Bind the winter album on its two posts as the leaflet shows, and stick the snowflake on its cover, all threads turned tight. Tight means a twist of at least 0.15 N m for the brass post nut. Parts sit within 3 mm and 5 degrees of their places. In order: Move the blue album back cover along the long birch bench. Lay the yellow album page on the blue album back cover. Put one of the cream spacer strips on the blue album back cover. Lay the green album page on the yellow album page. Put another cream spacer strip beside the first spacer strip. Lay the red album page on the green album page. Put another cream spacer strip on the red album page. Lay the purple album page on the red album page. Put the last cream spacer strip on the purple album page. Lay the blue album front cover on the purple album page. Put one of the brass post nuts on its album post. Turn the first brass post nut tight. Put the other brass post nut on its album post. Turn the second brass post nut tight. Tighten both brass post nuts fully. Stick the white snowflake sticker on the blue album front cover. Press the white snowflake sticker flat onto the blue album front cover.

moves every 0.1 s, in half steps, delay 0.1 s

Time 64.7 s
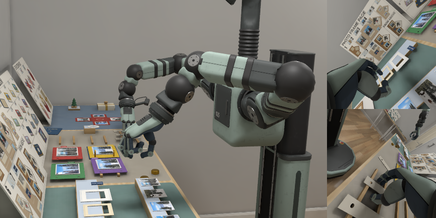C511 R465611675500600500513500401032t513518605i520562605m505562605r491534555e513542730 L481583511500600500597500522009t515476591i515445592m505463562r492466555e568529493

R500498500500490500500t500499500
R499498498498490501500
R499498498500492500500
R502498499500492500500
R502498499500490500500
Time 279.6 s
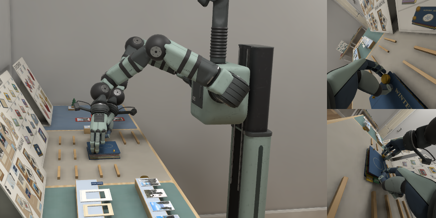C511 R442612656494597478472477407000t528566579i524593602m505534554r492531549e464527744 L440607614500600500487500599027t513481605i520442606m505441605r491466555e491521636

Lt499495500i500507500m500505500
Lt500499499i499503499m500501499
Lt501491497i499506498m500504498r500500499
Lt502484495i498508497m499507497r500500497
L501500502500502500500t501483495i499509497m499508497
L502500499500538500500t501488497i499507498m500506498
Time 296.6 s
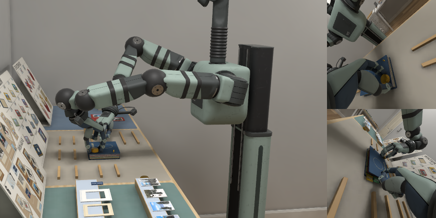C511 R442612656493597478472477407000t528566579i524592602m505534554r492531549e464527744 L439607613500600501421500439030t512481604i520438606m505438605r491465549e488547606

Lr500501505
Lr500501505
Ri498488504 L503498501500492500500
R503512505 L503498501500454500500
L501498502500412500500
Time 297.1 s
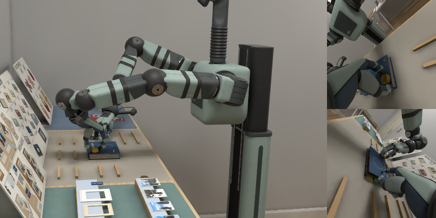C511 R442612656494597478472477407000t528566579i524593602m505534554r492531549e464527744 L439607613500600500429500429033t512483604i520438606m506437605r491467555e490545604

L503498501502390499500
L504498503502384499500
L502498504502384499500
L501498502502384499500e559418476
L501500502500384500500
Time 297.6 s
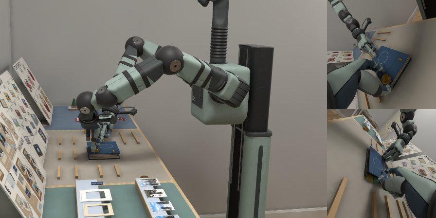C511 R442612656493597478472477407000t528566579i524592602m505534554r492531549e464527744 L440607613501600501525501403033t513483604i520437606m506437605r491466555e503523595

L500500500500386500500
L501498502500386500500
L501498502500386500500
Ri499489503 L499498503500386500500
L499500503500386500500
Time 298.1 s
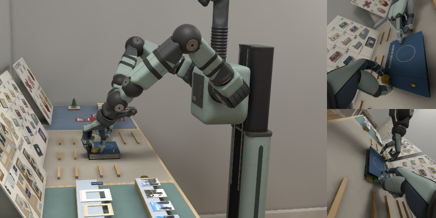C511 R442612656493597478472477407000t528566579i524592602m505534554r492531549e463527744 L440607613501600501596499473033t513483604i520438606m506437605r491466555e513509598

L499500503500386500500
L499500503500386500500
Ri500489503 L497498504499386498500
L497500504499384498500
L499500503499382498500
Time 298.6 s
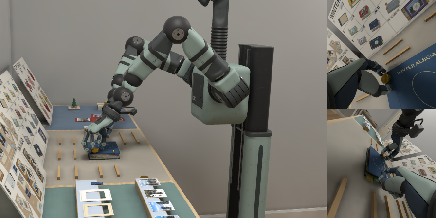C511 R442612656493597478472477407000t528566579i525592602m505534554r492531549e463527744 L440607613501600501573499569033t513483604i520437606m506437605r491466555e503506621

L501500502500384500500
L501502502500384500500
Ri498489503 L501502502499390498500
L500502504501430497500
L502502504502474499500
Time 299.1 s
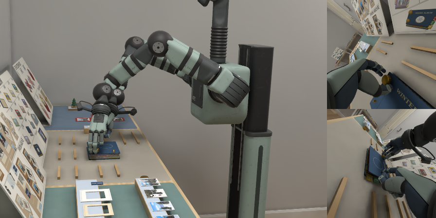C511 R442612656494597478471477407000t528566579i525593602m505534554r492531549e463527744 L439607613500600500489500599033t513483604i520438606m506437605r491466555e491520637

hold
Ri498488503
Lt500499500i500503499m500502500
Lt500496500i500507499m500505500
Lt500492500i500510500m500508500
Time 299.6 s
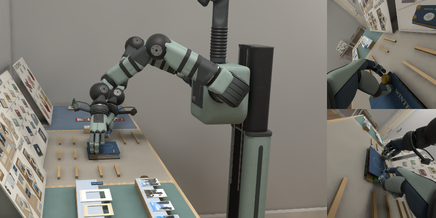C511 R442612656493597478472477407000t528566579i524592602m505534554r492531549e463527744 L440607613500600501487499599029t513482604i520440605m506439605r491466555e491520637

Lt500490500i500509500m500510500
Lt500498500i499500500m499502500
R501514506 Lt501494498i499502498m499502498r500500499
Lt501489496i499504498m499504497r500500497
Lm500504498
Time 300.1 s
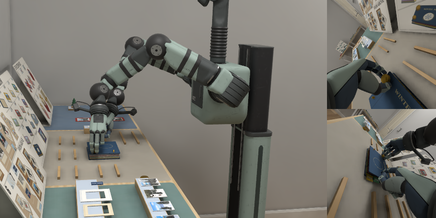C511 R442612656493597478472477407000t528566579i525593601m505534554r492531549e463527744 L440607613500600501488499599019t513476604i520445605m505445604r491466554e491520637

L502498499498508501500t501489498i499506499m500505499
Ri498487504 L501498497498546501500t501490498r500500498
L501498497500588500500r500500498
L502498499501610502500t501489497r500500498e547440436
R502512504 L500498500501614502500t500487496i499506498r500499498
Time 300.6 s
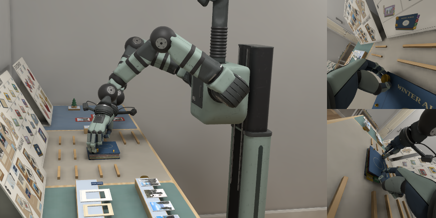C511 R442612656493597478472477407000t528566579i524593602m505534554r492531549e463527744 L440607613501600500539499592018t513476604i520446605m505446605r491466550e497511630

Ri498487504 L500498500501616502500t500486496i499507498m500505498r500499498
R502514504 L500498500501616502500t500484495i499508498m500506498r500499498
Ri498487504 L500498500501616502500m500507497
L500498500499614503500r500499499
R501514506 L500498500499616503500t500487496i499507498m500506498r500499499
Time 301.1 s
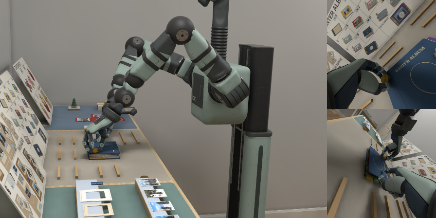C511 R442612656493597478472477407000t528566579i524592602m505534554r492531549e463527744 L440607613501600500599499513017t513476604i520446605m505446605r491465548e510506605

L498496501501616502500t500485495i499508497r500499499
Ri498488503 L498496501501618502500t500484494m500507497
R502512508 L500496500499618503500
L500496500498618501500t500484495
R502514508i499489503 L500498500498616501500
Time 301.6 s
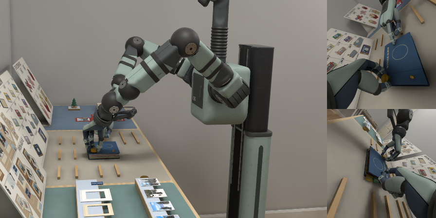C511 R442612656493597478472477407000t528566579i524591602m505534554r492531549e464527745 L440607613500600500561500421017t513475604i520445605m505446605r491464547e509516594

L501498502500616500500
L503498501500616500500
L503498501497616499500
L502498499497616499500
L502498499497616499500t500488496i498508498m500507497e444594551
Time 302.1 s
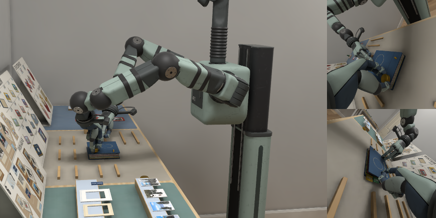C511 R442612656493597478472477407000t528566579i524592602m505534554r492531549e464527745 L439607613500600501461500408017t512475604i520445605m505445605r491464547e494538599

R503512505i499489503 L503498501498606501500t500493498i499505499m500504498
L504496503500568500500t500498500i500502500m500502500
Lt501500500i501500500m500501500
R503512505i498489503 L504498500499504498500t500500499m500499500
L504498500t500500499i500499500
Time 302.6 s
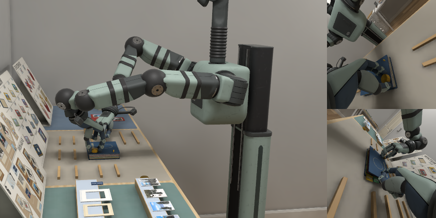C511 R442612656493597478472477407000t528566579i524592602m505534554r492531549e464527744 L439607613500600501421501439020t512477604i521444605m505443606r491464547e488547606

Lt500501500i500499500
Ri499490503 Lt500503500i500497499m500497499
Lt500506501i500495500m500494500r500501502
Li499495500r500502505
Lt501504500m500497500r500502506
L503500501500492500500
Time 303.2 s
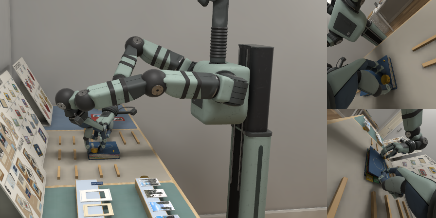C511 R442612656493597478472477407000t528566579i524592602m505534554r492531549e464527744 L440607613501600501421501439031t512482604i520439605m505437605r491466550e488547607

L503500501500454500500t501501500m500501500r500500504
L501498502500412500500
L503496501500390500500
L503498501500384500500
L502498504502384499500
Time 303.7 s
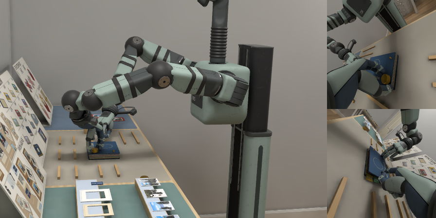C511 R442612656493597478472477407000t528566579i524592602m505534554r492531549e464527744 L440607613501600500472500404033t513484604i520438605m505438605r491466555e497532597

L502498504503384501500
L501498502501386502500
L500498500500384500500e553436495
Ri499490502 L501498502500384500500
L501500502500386500500
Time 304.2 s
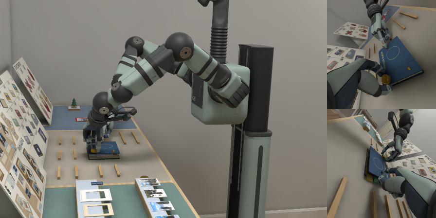C511 R442612656493597478472477407000t528566579i524592602m505534554r492531549e464527744 L440607613501600501570500428033t513484604i520438605m505438605r491466555e511513595

L499500503500386500500
Ri499489503 L499500503500388500500
Ri499490503 L499498503500386500500
L499498503499384498500
L499498503499384498500
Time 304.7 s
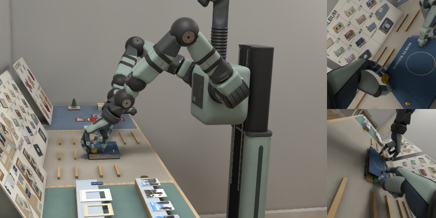C511 R442612656494597478472477407000t528566579i524592601m505534554r492531549e464527744 L440607613501600501594499534033t513484604i520438605m505438605r491466555e508504612

R501512506 L499500503500384500500
Ri499489504 L499500503500384500500
R502512504 L499502503499384498500
Ri498488504 L499502503499384498500
L502502504501390497500
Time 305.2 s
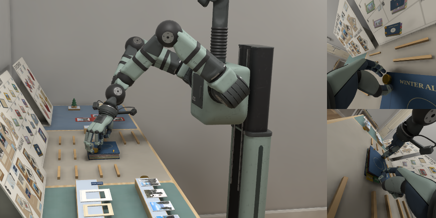C511 R442612656493597478472477407000t528566579i524593602m505534554r492531549e464527744 L440607612500600500519500598033t513484604i520438605m505438605r491466555e495513634

L502502504502428499500
L502502504
hold
hold
L501502497
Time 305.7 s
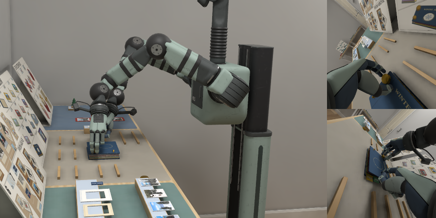C511 R442612656493597478472477407000t528566579i524592602m505534554r492531549e464527744 L440607613500600501487500599033t513484604i520438605m505438605r491466555e491520638

Lt500498500i500501500m501502500
Lt500495500i500505500m501505500
L502500499498500501500t500492500i500508500m500508500
Lt500490500i500510500m500505500
Lt500496500i500505500m500505500
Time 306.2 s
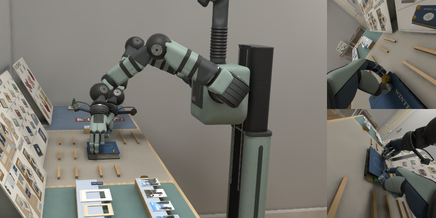C511 R442612656493597478472477407000t528566579i524592602m505534554r492531549e464527744 L440607613500600500488500599022t513479605i520444605m505444605r491466555e491520638

Lt500500499i500501500m500501500
Ri499488504 Lt500493498i499503499m500503499r500500499
Lt501485495i499507497m499506497r500500497
L502500499500506500500t502481494i498509497m499508496
Ri499489503 L501500497500542500500
Ri499488503 L501498497500584500500t501485496i499508498m500506498r500500498
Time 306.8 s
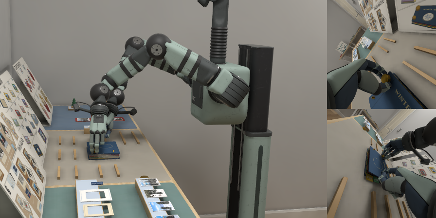C511 R442612656494597478472477407000t528566579i524592602m505534554r492531549e464527744 L440607613500600500492500600017t513476604i520446605m505447604r491466553e492517636

L502498499500606500500t501487497i499507498m501505499r500500498
Ri498489503 L502498499500608500500t501485496i499508498r500500498e544450435
L502500499500608500500t501483494i499509497m500506497r500500498
L500500500501610502500t500482494m499507497r500499498
L500498500501610502500r500499498
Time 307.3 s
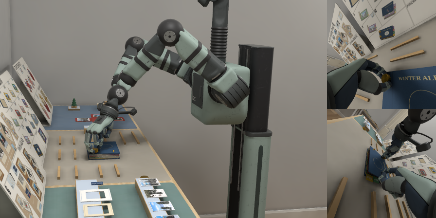C511 R442612656493597478472477407000t528566579i524592602m505534554r492531549e464527744 L440608613501600500575499566017t514476604i520446605m505447605r491466550e504505619

L502498499501610502500i498510497r500499498
L500498500501610502500
L500498500501610502500
L500498500501610502500
L502498499498610501500
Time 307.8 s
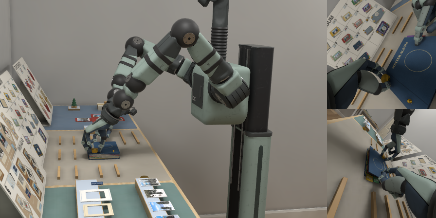C511 R442612656493597478472477407000t528566579i524592602m505534554r492531549e464527744 L440608613501600500597499474017t513476604i520446605m504447605r491465547e512509598

L502498499498610501500
L502498499500608500500
R502512508 L502498499500608500500
Ri499490502 L502498499500600500500t500488497i499508498m500506498r500499499
L502498499500564500500t500496499i500503499m500502499r500499500
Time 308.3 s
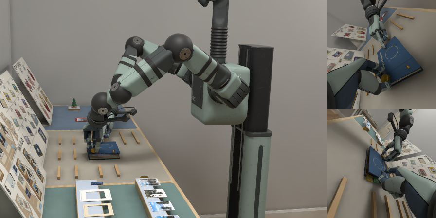C511 R442612656494597478472477407000t528566579i524592602m505534554r492531549e464527744 L440608613500600500532500405017t513475604i520445605m504446605r491465547e503523595

R503512505 L502498499500524500500t500501500i500500499m500500499r500501500
Ri498489503 Li499500500m500500499r500501501
L502498499t500501500i499500500m500500499
Ri498488503 Lt500501500i500499500m500499500
Ri499488504 Lt500503500i500498500m500498500
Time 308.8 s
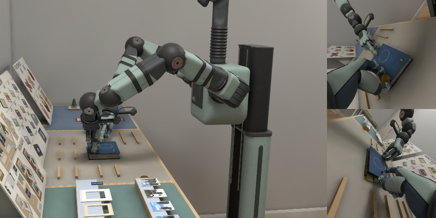C511 R442612656494597478472477407000t528566579i524592601m505534554r492531549e464527744 L440607612500600500513500401021t513477604i520442606m504443605r491465548e502525595

Lt500506500i500494499m500494500r500500502
R503514505 Lm501493500r500501504
R503514505i499489504 Li500497500m501496500r500501505
L501498502500492500500t500502500m501499500r500501505
R501512506 L501498502500456500500
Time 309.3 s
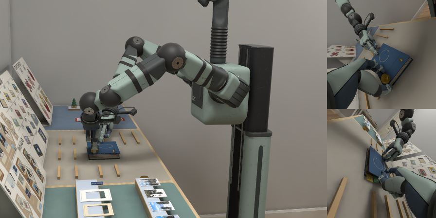C511 R442612656493597478471477407000t528566579i524592602m505534554r492531549e464527744 L440607612500600500515500401033t513483604i520437605m505437605r491466553e502525595

Ri499490503 L501500502500418500500i500501500r500500502
L501498502500398500500
Ri498491503 L501498502500394500500r500500501e542450500
L501500502500392500500
L501500502500398500500
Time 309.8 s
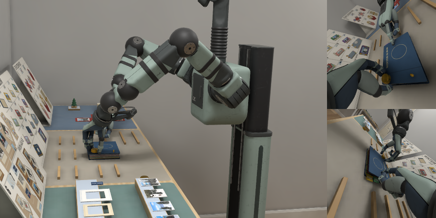C511 R442612656493597478472477407000t528566579i524593602m505534554r492531549e464527744 L440608613501600500585499448033t513483604i520438605m505437605r491466555e512511596

Ri499490503 L500498500499422503500
L498498501499448503500
Ri499490502 L498500501500462500500
L501500502500464500500
L501498502500464500500
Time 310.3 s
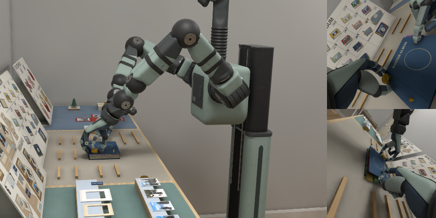C511 R442612656494597478472477407000t528566579i524592601m505534554r492531549e464527744 L440608612500600500600500500033t513483604i520438605m505437605r491466555e512506603

R503512505 L501498502500460500500
Ri498489503 L501500502502436499500
L501500502501408497500
Ri499490503 L502500504499394498500
L499500503500392500500
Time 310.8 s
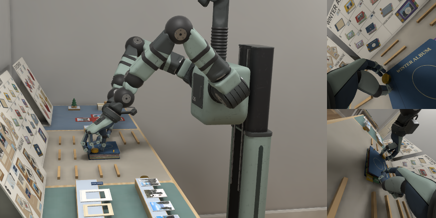C511 R442612656494597478472477407000t528566579i524592601m505534554r492531549e464527744 L440607612501600500581499558033t513483604i520438605m505437605r491466555e504505619

Ri499489504 L501500502500392500500
Ri499488504 L502500499500390500500
L503500501499392498500
R502514504 L503502501499398498500
L501502502500434500500
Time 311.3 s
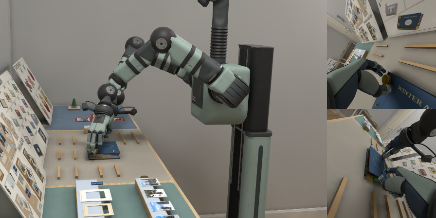C511 R442612656493597478472477407000t528566579i524592602m505534554r492531549e464527744 L440607612501600500499500600033t513483604i520438605m505437605r491466555e492518636

R503512505
L504498498500496500500
L504500498
Ri498489503
Lt500499500i500502500m500502500
Lt500496500i500505500m500505500
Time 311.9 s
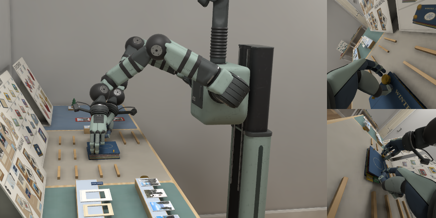C511 R442612656493597478471477407000t528566579i524592602m505534554r492531549e464527744 L440607613500600500487500599033t513483604i520438605m505437605r491466555e491520638

Lt500492500i500509500m500508500
Lt500490500i500506500m500510500
Lt500492500i500506500m500505500
Lt500501500m500501500
Ri498488504 Lt500492498i499505499m500504498r500500499
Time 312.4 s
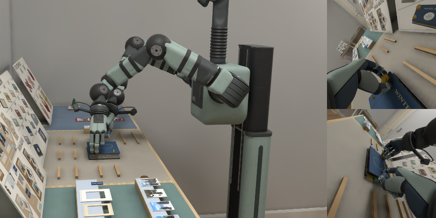C511 R442612656494597478472477407000t528566579i524592602m505534554r492531549e464527744 L440607613500600500487500599020t513478605i520446606m505445606r491466555e491520638

Lt501482494i498509497m500509496r500500497
R502514504 L502500499500506500500t502474490i498512495m499512494
L502500499500536500500m499511495
R503512505 L502498499500570500500t502475490i498513495m499512495r500500498
R503512505i499489503 L502498499501588502500r500500498
L502498499501590502500t502476491r500500498
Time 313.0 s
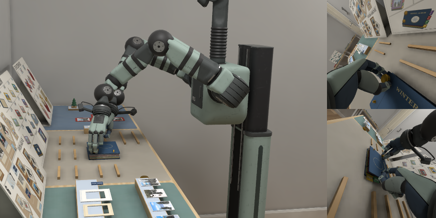C511 R442612656494597478472477407000t528566579i524593602m505534554r492531549e464527744 L440608613501600500521500598016t513476604i520447605m504447605r491466552e496512632

L501498497500590500500r500500498
Ri499488503 L502498499498588501500
L502498499499570503500r500499498
L500498500501554502500
Ri499489503 L499496498500546500500
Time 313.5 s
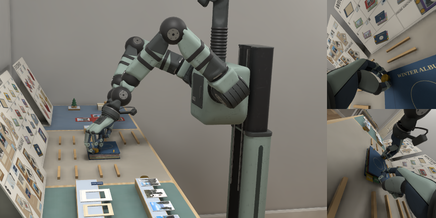C511 R442612656493597478472477407000t528566579i524592602m505534554r492531549e464527744 L440608613500600500580500560016t514476604i520447605m504448605r491466549e505505619

L500498500500542500500t500475490r500499499
L500498500500542500500
L502496499500542500500
L502496499500544500500
L502498499500544500500
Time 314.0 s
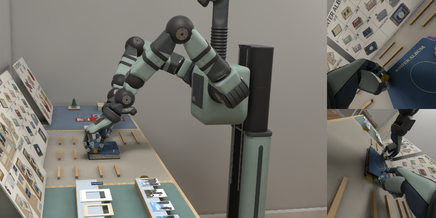C511 R442612656493597478471477407000t528566579i524592602m505534554r492531549e464527744 L440608613501600500597499525016t514476604i520447605m504448605r491465548e509505609

L500498500500542500500
L500496500499542503500e511514459
L502496499499542503500t499476490i498514495r500499499
L501498497500542500500
L501498497499544498500
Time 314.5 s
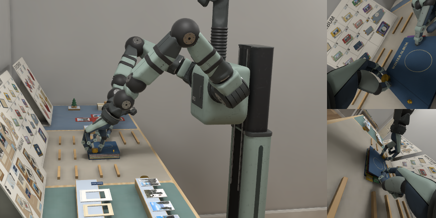C511 R442612656493597478471477407000t528566579i524592602m505534554r492531549e464527744 L440608613500600500599500486016t514476604i521446605m504448605r491464547e512507600

L500496500500544500500
L502496499500544500500
L502498499500542500500
L502498499500542500500
L502498499500540500500t498476491m501511495
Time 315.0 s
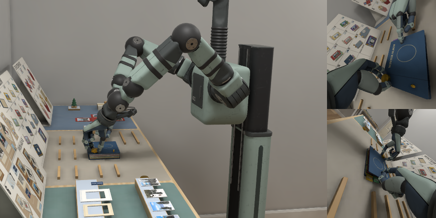C511 R442612656493597478471477407000t528566579i524592602m505534554r492531549e464527744 L440608613500600500586500450016t514476604i521446605m504448605r491464547e512511596

Ri498489503 L502498499500526500500
hold
hold
L502496499499518498500
L502496499499532498500
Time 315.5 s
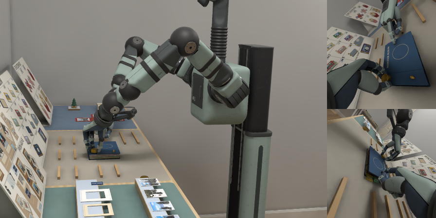C511 R442612656494597478472477407000t528566579i524592602m505534554r492531549e464527744 L440608613500600500577500436016t514476604i521446605m505447605r491464547e511513595

Ri498489504 L502498499500526500500
hold
hold
Ri498490503
Ri498489503 L500498500499502498500
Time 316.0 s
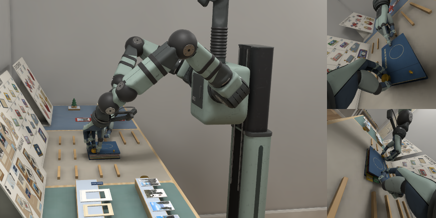C511 R442612656493597478472477407000t528566579i524593602m505534554r492531549e464527744 L440608613500600500567500425016t514476604i521446605m505447605r491464547e510515594

L500498500499506498500
Ri499490503 L500496500500512500500
Lt497476491i497515495
L502498499
hold
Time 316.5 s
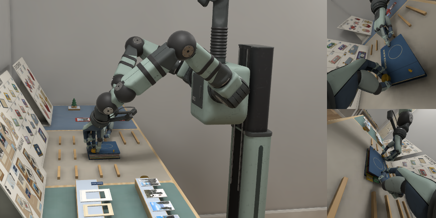C511 R442612656493597478472477407000t528566579i524593602m505534554r492531549e464527744 L440608613500600501562501422016t514476604i521446606m505447605r491464547e509516594

Ri498489503
Lt497482494i497512496m500509497
Lt499494498i499504499m500503499
Lt500501500i501500500m500500499
Li501500500m500500499
Lt499501500i500499500m500500499
Ri499489503 Lm500499500
Lt499503500i499498500m500498500
Lt499506500i499494499m500494500r500501502
Lt499506500i499493499m500492500r500502505
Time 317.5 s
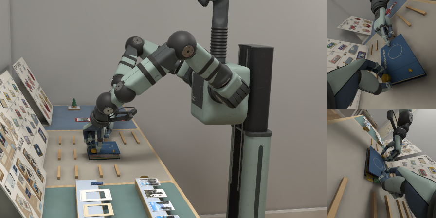C511 R442612656493597478472477407000t528566579i524592602m505534554r492531549e464527744 L440607612500600500562500422023t514479604i521442606m505443605r491464547e509516594

Lt499504500i499496499m500495500r500502505
Lr500501505
Li500501500m500501500r500501504
L501498502500494500500
L499500503499456498500
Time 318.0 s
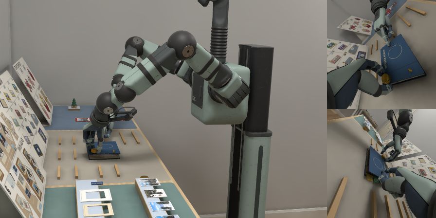C511 R442612656493597478472477407000t528566579i524592602m505534554r492531549e464527744 L440607612500600500563500422034t513484604i520437605m505438605r491466554e509516594

L499500503499416498500r500500501
L502498504500394500500
L504498503500390500500
L501498502500390500500
L499498503498398501500
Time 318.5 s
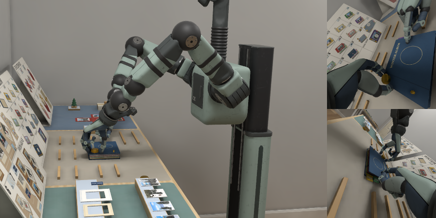C511 R442612656493597478472477407000t528566579i524592602m505534554r492531549e464527744 L440608612501600501600499490033t513484604i520438605m505438605r491466555e511506604

L499498503498434501500
hold
L502500499500494500500
R502512504
Ri498488504
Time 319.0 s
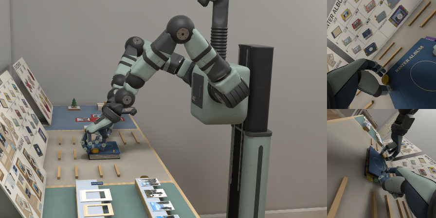C511 R442612656493597478472477407000t528566579i524593602m505534554r492531549e464527744 L440607612500600500595500530033t513484604i520438605m505438605r491466555e508504611

hold
hold
L498500501
L499500503
hold
